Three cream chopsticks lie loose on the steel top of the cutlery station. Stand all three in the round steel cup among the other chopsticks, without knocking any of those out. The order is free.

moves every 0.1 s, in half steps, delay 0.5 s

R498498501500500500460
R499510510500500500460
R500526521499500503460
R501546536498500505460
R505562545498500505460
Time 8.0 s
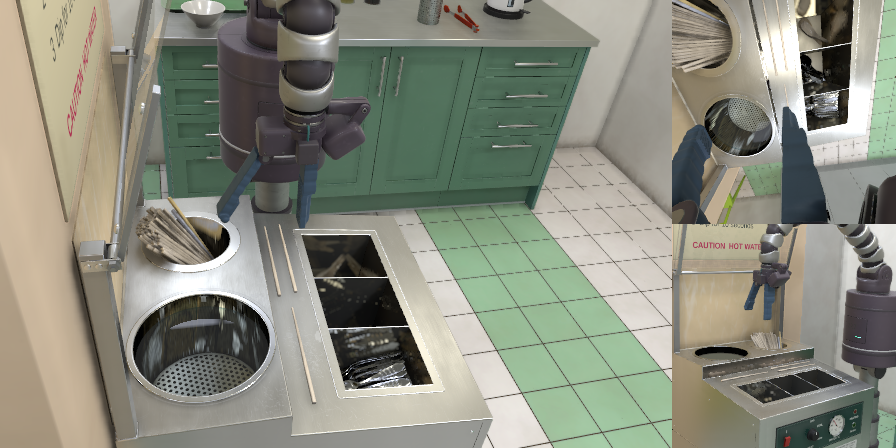C537 R499656462500600499598500522116e492543510

R505572550499500507460
R506578552498500508460
R506576552497500506477
R505578554497502506500
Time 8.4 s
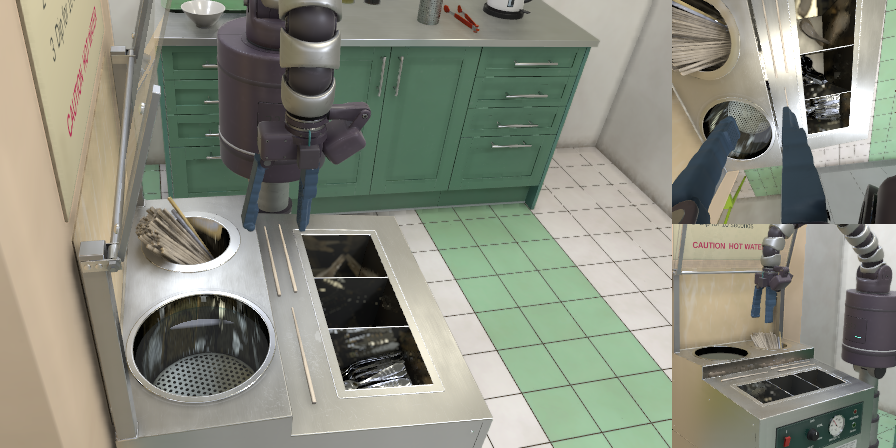C537 R499661465498600500597502522064e493544510

R497574545498502505500
R490576535498500505500
R481572520498500505500
R473564508497500504500
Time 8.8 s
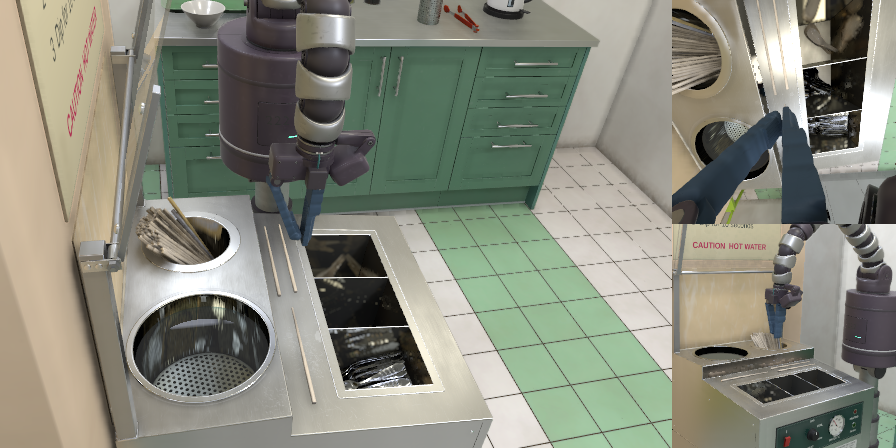C537 R501678475492600499597508522000e499551511

R470554503499500503500
R475538500
R485518497
R491506500
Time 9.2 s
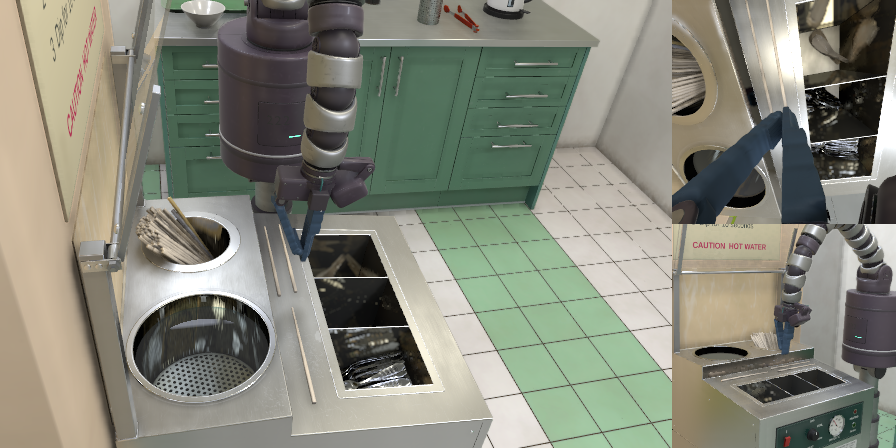C537 R500696484488599497597513522000e506563512

R496498502498500501500
hold
R499498503
R496508500
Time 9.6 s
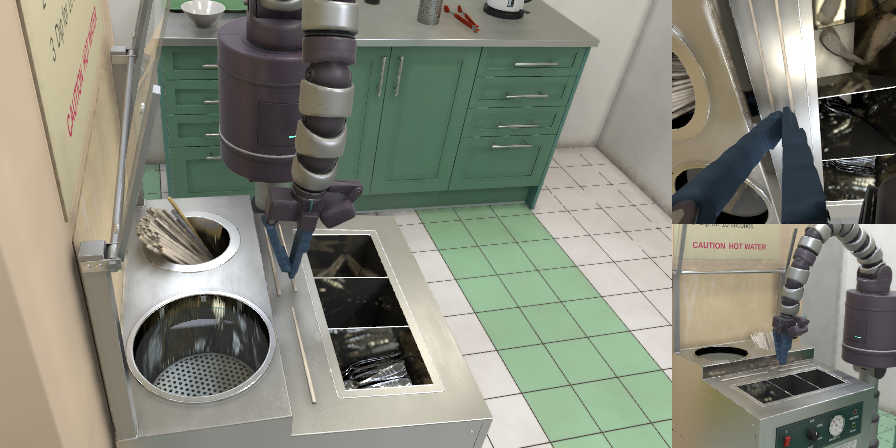C537 R495707484486599498597515521000e505573508

R492522498
R491530496
R495528498499498498500
R497516499
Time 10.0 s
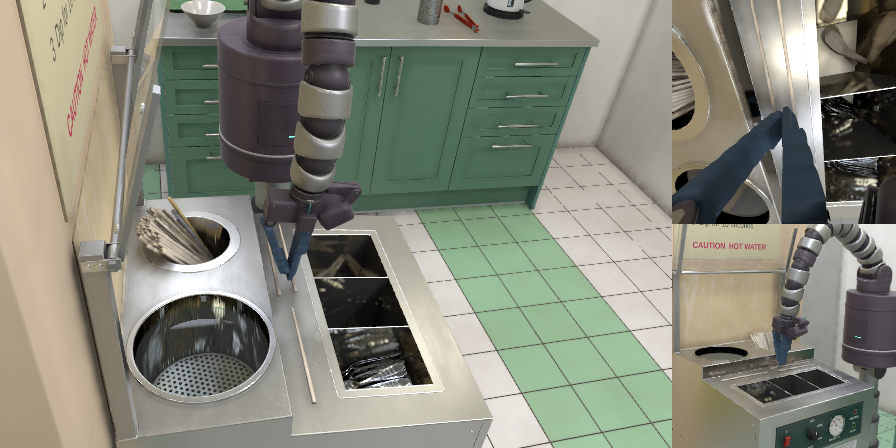C537 R494707484485599497597515521000e505574508

hold
hold
R507506501501496502500
R518502504501490502500
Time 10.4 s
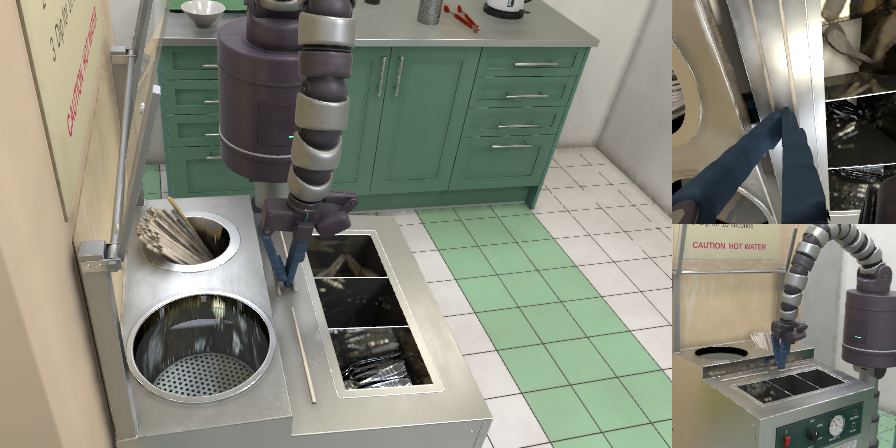C537 R493712483485599498596515521000e504579506

R531502506501484502500
R537502505500478500500
R540502506500476500500
R537502509502476499500
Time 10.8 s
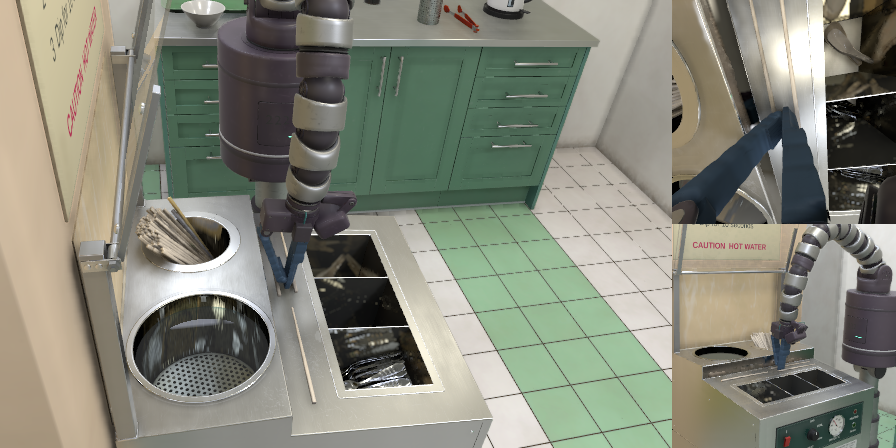C537 R493712483486599497596514522000e504579506

R530502509502480499500
R519502505502488499500
R511500503500494500500
hold
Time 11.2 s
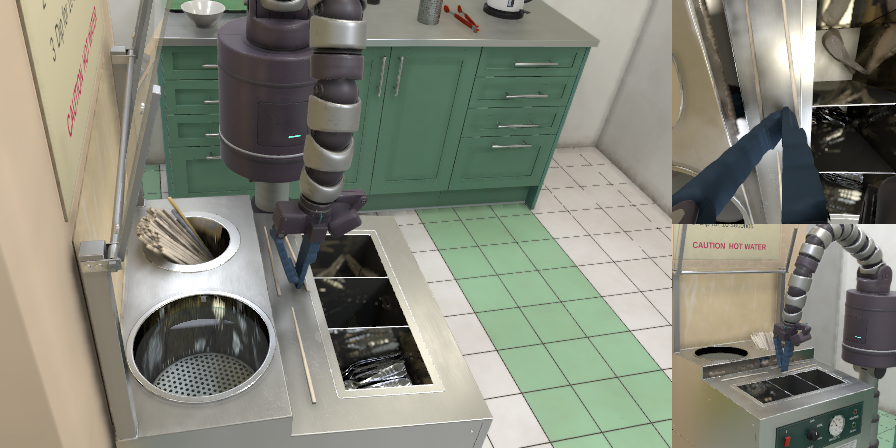C537 R500713484485599496592515535000e509580508

hold
hold
R497480499496500509522
R502464499490500519500
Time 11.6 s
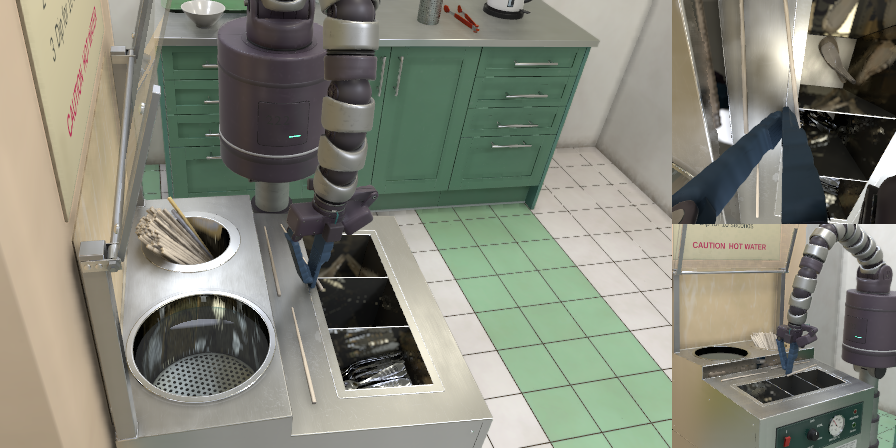C537 R506714486485599495587515547000e514580509

R520474498486498524500
R537496498485498527500
R547508499486498528500
R548506501487498526500
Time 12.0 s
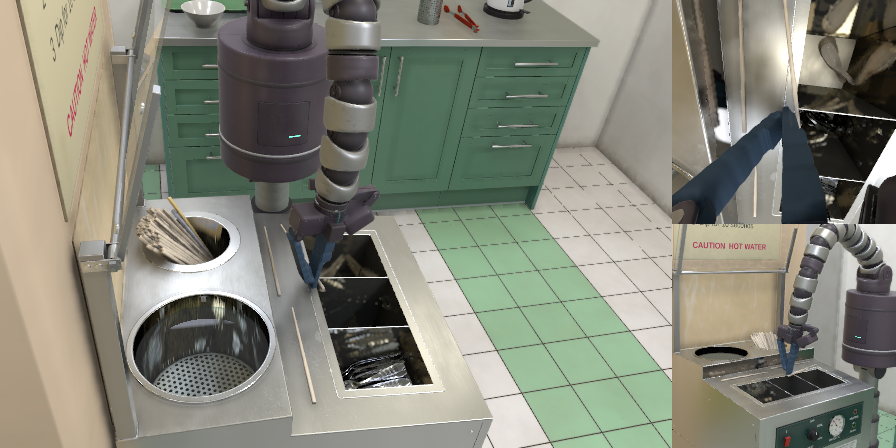C537 R506713486484599495587516547000e515580509

R532502500492498514500
hold
hold
hold
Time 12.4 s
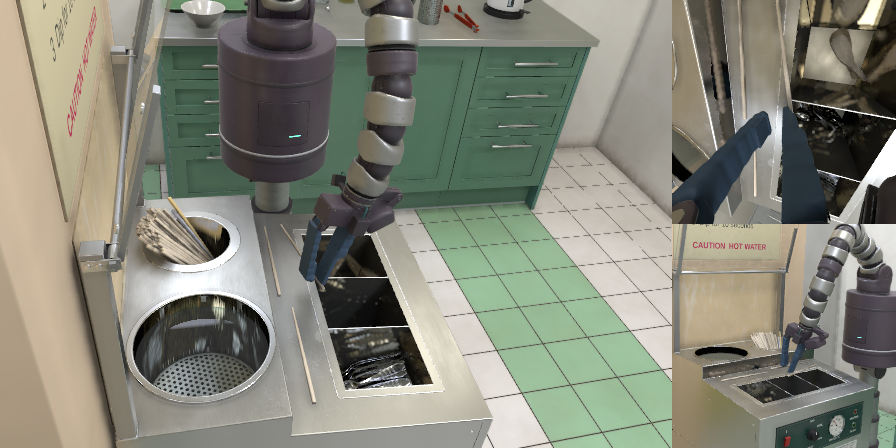C537 R512710485467593485581537545022e532582520

hold
hold
R496496502
R495494503
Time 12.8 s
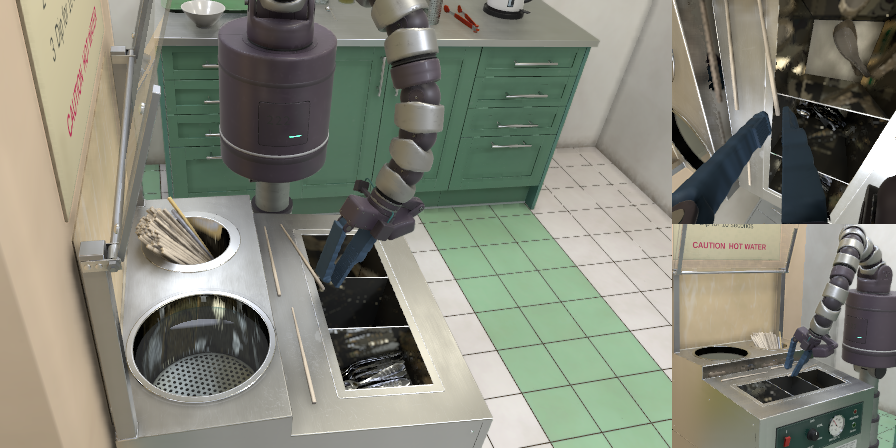C537 R518711485458589480577546544022e541589527

hold
hold
hold
R496508500
R489520497498502501500
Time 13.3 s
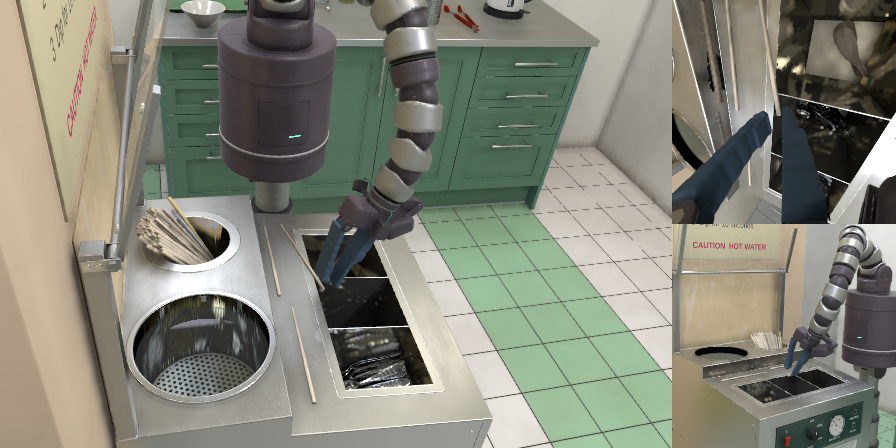C537 R518711485458589480577546544022e540589527

R485528494
R484530493499500498500
R488524495
R490514499
R496504500
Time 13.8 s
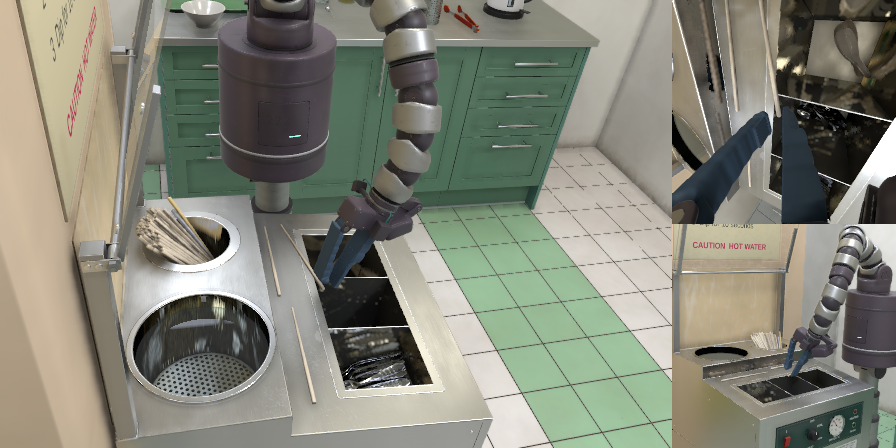C537 R517712485458589480577546544022e540589527

hold
hold
R498496501500500500478
hold
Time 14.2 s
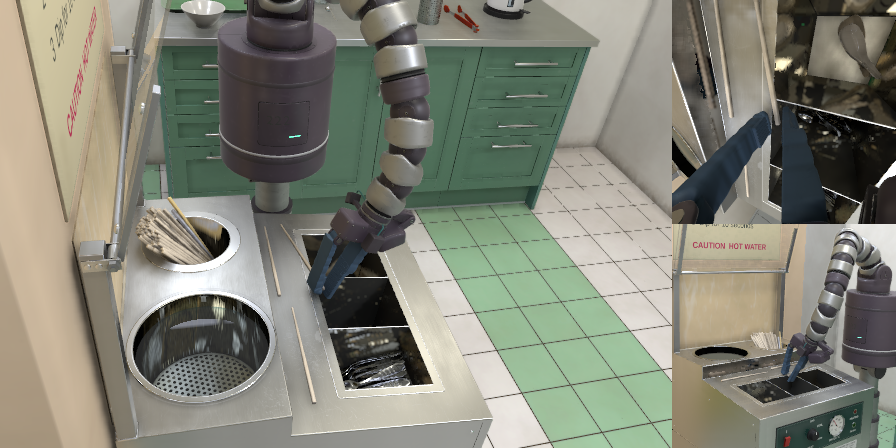C537 R514718483458589480577546543022e537595523

hold
hold
hold
hold
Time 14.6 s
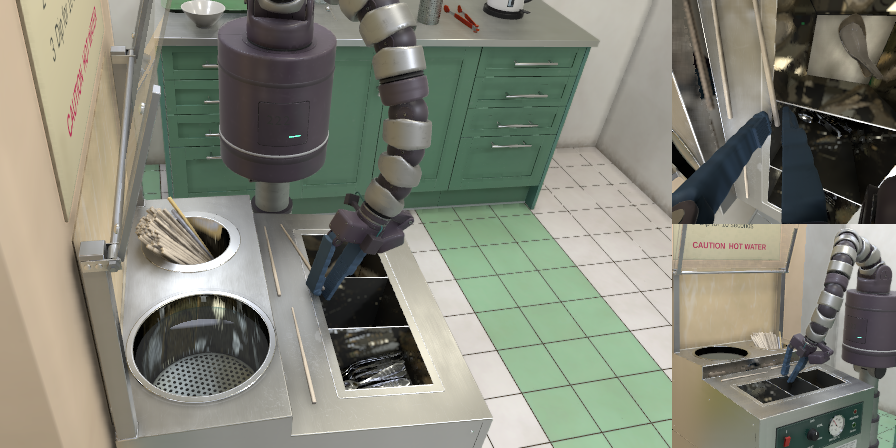C537 R514719483458589480577546543021e536596523

R500494500
R506478503496502500500
R507456505493506499500
R490438499488514502500
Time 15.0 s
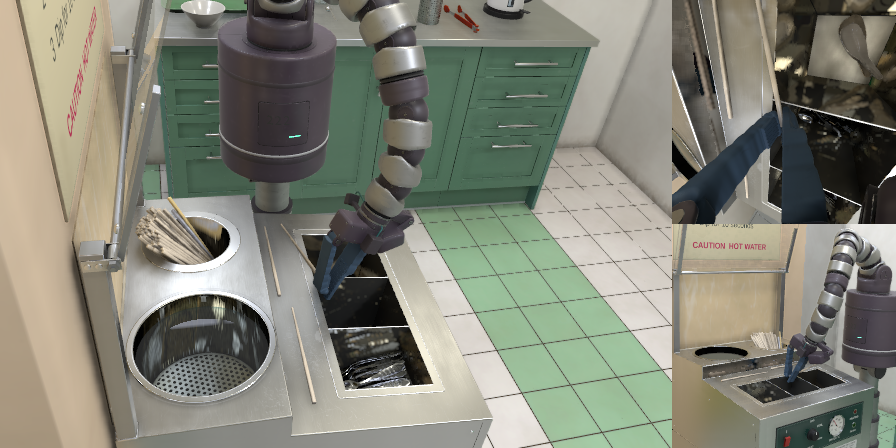C537 R514719483458589480577546544005e536596523

R464428485483520502500
R446426473479520503500
R440432469480520504500
R445440471482518505500
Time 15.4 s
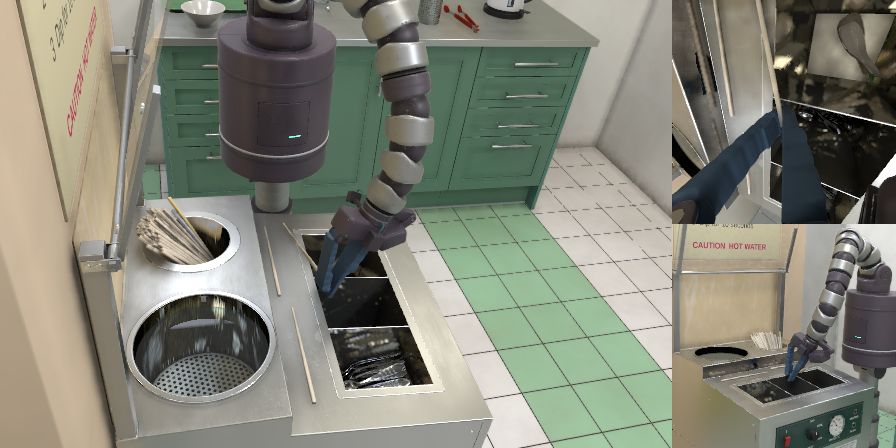C537 R515716483458588478578547542005e537595524

R459456479486514503500
R478476489
hold
R498496501498500501500
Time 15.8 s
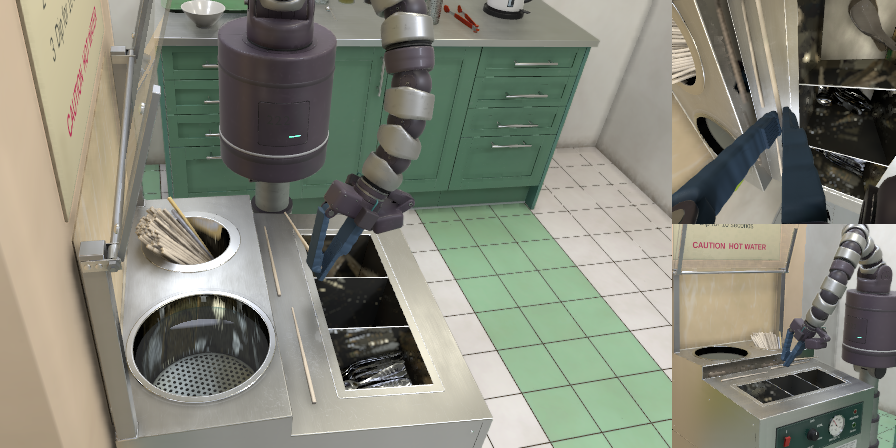C537 R508701479455585473582552524005e539584530

hold
hold
R477476492493506499500
R455454484485514502500
